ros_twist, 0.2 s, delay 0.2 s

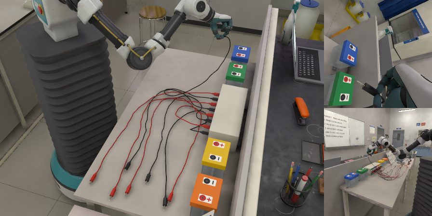R 543 -483 299, 18 -45 -88, 98 13 13, 0, tips 17 36 106, 19 53 108, 7 45 62, -10 43 55, -22 42 51. Base. Camera -427 -1327 1019, 44 60 -67, 81 -59 0

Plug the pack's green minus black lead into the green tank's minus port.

twist: {linear: {x: 0.067, y: -0.042, z: -0.109}, angular: {x: -0.46, y: -0.21, z: -0.26}}
gripper: {position: 0.000}
thumb: {thumb_x: 0.000, thumb_y: 0.000, thumb_z: 0.000}
index: {index_x: 0.000, index_y: 0.000, index_z: 0.000}
middle: {middle_x: 0.000, middle_y: 0.000, middle_z: 0.000}
ring: {ring_x: 0.000, ring_y: 0.000, ring_z: 0.000}
little: {little_x: 0.000, little_y: 0.000, little_z: 0.000}
cmd_vel: {linear: {x: 0.000, y: 0.000}, angular: {z: 0.00}}
